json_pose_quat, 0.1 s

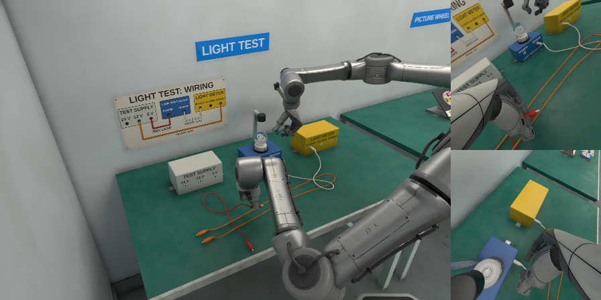R 714 -8 169, 33 43 -84, -29 -80 -52, 8, tips 17 34 122, 19 68 124, 7 47 80, -11 43 71. L 569 308 62, -21 -2 -98, -84 51 17, 0, tips 18 -39 121, 19 -60 123, 7 -49 68, -11 -47 60. Base. Camera 46 898 777, 64 -57 -52, -68 -73 -4
{"right": {"position": [0.714, -0.008, 0.169], "rotation": [0.252, -0.942, 0.186, -0.123], "gripper": 0.008, "thumb": [0.017, 0.034, 0.122], "index": [0.019, 0.068, 0.124], "middle": [0.007, 0.047, 0.080], "ring": [-0.011, 0.043, 0.071]}, "left": {"position": [0.569, 0.308, 0.062], "rotation": [0.096, 0.493, -0.864, -0.041], "gripper": 0.000, "thumb": [0.018, -0.039, 0.121], "index": [0.019, -0.060, 0.123], "middle": [0.007, -0.049, 0.068], "ring": [-0.011, -0.047, 0.060]}, "base": [0.000, 0.000, 0.000]}

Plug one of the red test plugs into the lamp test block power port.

{"left": {"position": [0.575, 0.293, 0.063], "rotation": [0.106, 0.563, -0.818, -0.050], "gripper": 0.001, "thumb": [0.020, -0.062, 0.111], "index": [0.024, -0.038, 0.110], "middle": [0.007, -0.048, 0.068]}}
